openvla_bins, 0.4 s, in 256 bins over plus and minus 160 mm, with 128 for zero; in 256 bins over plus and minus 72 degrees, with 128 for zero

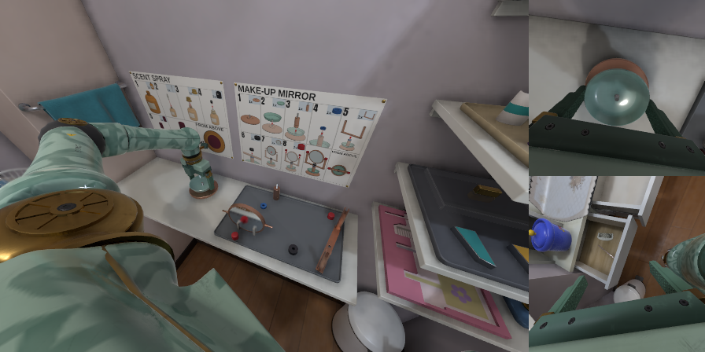R 348 448 251, 37 89 25, -93 36 8, 110. L -268 27 756, 1 74 67, 88 32 -36, 101. Base. Head 42 41. Camera 1457, 0 -76 -65

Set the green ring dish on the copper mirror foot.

128 128 128 128 128 128 255 122 137 117 128 128 128 211 128 128 128 128 128
